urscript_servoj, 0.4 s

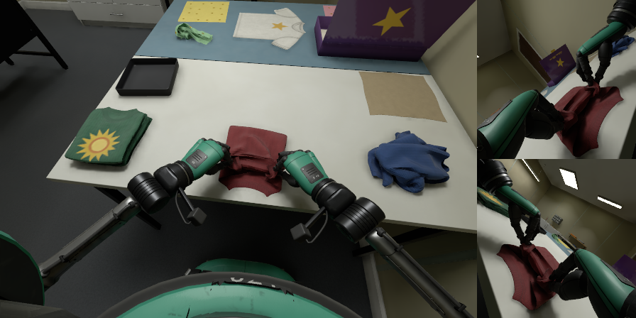R joints -12 40 -26 130 6 -24 20, 396 -65 829, 45 31 -84, 69 48 54, 0, tips 14 37 125, 21 51 126, 4 54 126, -13 47 122, -28 48 110. L joints -13 39 -23 129 16 -23 10, 405 77 831, 45 -31 -84, -68 49 -54, 0, tips 15 -40 125, 21 -51 126, 4 -50 126, -12 -48 122, -28 -49 110. Torso joints 257. Base. Head 6 51. Camera 121 8 1297, 53 7 -84, 11 -99 -1
servoj([-0.2049, 0.7034, -0.4607, 2.2709, 0.1011, -0.4233, 0.3459]) # right
rq_move(255) # right
set_thumb([0.014, 0.037, 0.125]) # right
set_index([0.021, 0.051, 0.126]) # right
set_middle([0.004, 0.054, 0.126]) # right
set_ring([-0.013, 0.047, 0.122]) # right
set_little([-0.028, 0.048, 0.110]) # right
servoj([-0.2187, 0.6871, -0.3928, 2.2541, 0.2807, -0.4076, 0.1671]) # left
rq_move(255) # left
set_thumb([0.015, -0.040, 0.125]) # left
set_index([0.021, -0.051, 0.126]) # left
set_middle([0.004, -0.050, 0.126]) # left
set_ring([-0.012, -0.048, 0.122]) # left
set_little([-0.028, -0.049, 0.110]) # left
set_torso([0.257])
set_base([0.000, 0.000, 0.0000])
set_head([0.1100, 0.8919])

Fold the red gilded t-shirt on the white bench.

servoj([-0.0377, 0.7244, -0.5344, 2.2964, 0.2208, -0.7091, 0.3355]) # right
rq_move(179) # right
set_thumb([0.015, 0.021, 0.124]) # right
set_index([0.021, 0.069, 0.126]) # right
set_middle([0.004, 0.070, 0.126]) # right
set_ring([-0.013, 0.072, 0.123]) # right
set_little([-0.028, 0.073, 0.110]) # right
servoj([-0.0827, 0.6859, -0.4414, 2.2782, 0.3396, -0.6855, 0.1854]) # left
rq_move(178) # left
set_thumb([0.015, -0.021, 0.125]) # left
set_index([0.021, -0.071, 0.126]) # left
set_middle([0.004, -0.069, 0.125]) # left
set_ring([-0.013, -0.072, 0.123]) # left
set_little([-0.028, -0.073, 0.110]) # left
